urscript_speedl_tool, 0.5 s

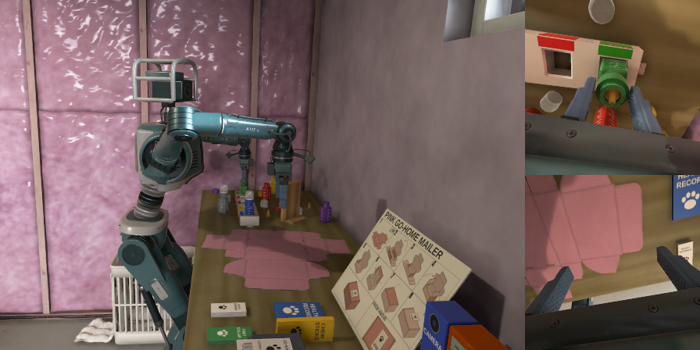R 69 343 1271, 0 100 0, 6 0 -100, 110. L -81 491 2182, 0 100 0, -2 0 100, 44. Base. Camera 1424, 1 21 98, 100 -4 0

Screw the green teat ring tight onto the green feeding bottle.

speedl(in_tool([0.000, 0.000, 0.000, 0.00, 0.00, 0.00]), a=5) # right
rq_move(0) # right
speedl(in_tool([0.000, 0.000, -0.001, 0.00, 0.01, -1.67]), a=5) # left
rq_move(141) # left
set_base([0.000, 0.000, 0.000])
